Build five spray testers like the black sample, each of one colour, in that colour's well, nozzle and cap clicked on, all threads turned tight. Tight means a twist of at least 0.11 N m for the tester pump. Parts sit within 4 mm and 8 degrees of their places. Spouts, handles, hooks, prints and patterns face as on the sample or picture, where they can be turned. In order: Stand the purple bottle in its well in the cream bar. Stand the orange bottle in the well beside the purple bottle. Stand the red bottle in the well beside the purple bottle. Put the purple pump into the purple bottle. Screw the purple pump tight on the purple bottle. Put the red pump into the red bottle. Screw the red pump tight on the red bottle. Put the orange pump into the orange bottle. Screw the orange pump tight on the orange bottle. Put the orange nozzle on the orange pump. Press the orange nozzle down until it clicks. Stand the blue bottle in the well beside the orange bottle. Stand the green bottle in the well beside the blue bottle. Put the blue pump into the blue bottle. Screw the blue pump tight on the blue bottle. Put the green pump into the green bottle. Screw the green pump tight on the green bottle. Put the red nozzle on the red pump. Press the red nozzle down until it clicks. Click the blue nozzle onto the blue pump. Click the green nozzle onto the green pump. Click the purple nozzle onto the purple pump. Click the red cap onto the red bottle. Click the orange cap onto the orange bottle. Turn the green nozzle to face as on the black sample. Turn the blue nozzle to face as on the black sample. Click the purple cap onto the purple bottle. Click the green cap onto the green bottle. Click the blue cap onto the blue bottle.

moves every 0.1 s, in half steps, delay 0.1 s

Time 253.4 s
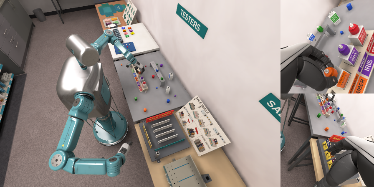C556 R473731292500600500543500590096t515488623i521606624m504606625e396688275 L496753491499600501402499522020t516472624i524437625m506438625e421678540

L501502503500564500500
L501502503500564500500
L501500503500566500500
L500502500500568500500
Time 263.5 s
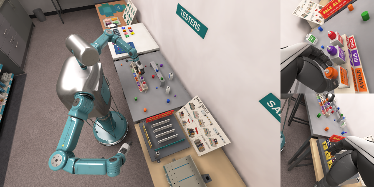C556 R473731292500600500543500590096t515488623i521606624m504606625e396687275 L496753491500600501423500564035t515478624i524428626m507428625e422677540

L500500500500436500500
L502500501500430500500e496522500
L502500501500420500500
L502500501498406499500e534520488
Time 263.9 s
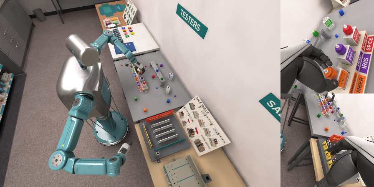C556 R473731292500600500543500590096t515488623i521606624m504606625e396687275 L496753491500600500402500521035t515478624i524428626m507428625e420679540

L504498500499394497500
L504498500501388498500
L503500499500388500500
L500500500500408500500e575524455
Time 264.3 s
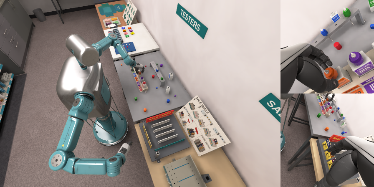C556 R473731292500600500543500590096t515488623i521606624m504606625e396687275 L496753491501600500415500447035t515478624i524428626m507428625e430684536

L500500500502434501500
L500500500502464501500
hold
hold
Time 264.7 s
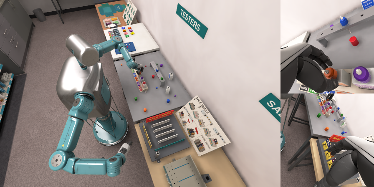C556 R473731292500600500543500590096t515488623i521606624m504606625e396687275 L496753491501600500444501417035t515478624i524428626m507428625e442688529

Lt501498500i500501500m500501500
L500500500500504500500t501494500i500506500m500505500
L500500500500506500500
L500500500500506500500t500495500i500506500m500505500
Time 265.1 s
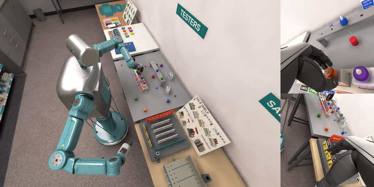C556 R473731292500600500543500590096t515488623i521606624m504606625e396687275 L496753491501600500442501418029t515475624i524431626m507430625e442688529

L500500500500506500500t500496500i500506500m500505500
L500500500500508500500t500496500i500506500m500505500
L500500500500512500500t500501500i500502500m500502500
L500500500500528500500t500493498i499503499m500502499
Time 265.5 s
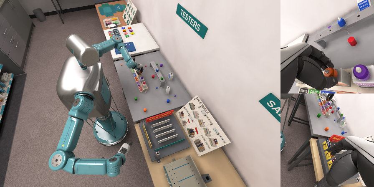C556 R473731292500600500543500590096t515488623i521606624m504606625e396687275 L496753491501600500438501421022t515473625i524437626m507435626e441688530

L500502500500550500500t501486496i499506498m499504498
L500502500500580500500t501481494i498508497m499507497
L500500500500602500500t501483495
L499500502500610500500t501483495i499509497m500508497e424466535
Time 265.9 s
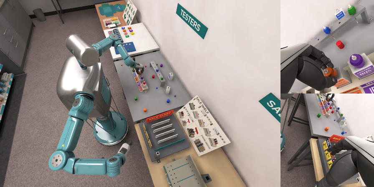C556 R473731292500600500543500590096t515488623i521606624m504606625e396687275 L496753490500600500410500456020t515471624i524437626m506435625e433686535

L497502501499608502500i499510497
L499500502500592500500e465470514
L502500501498576499500
L502500501500566500500
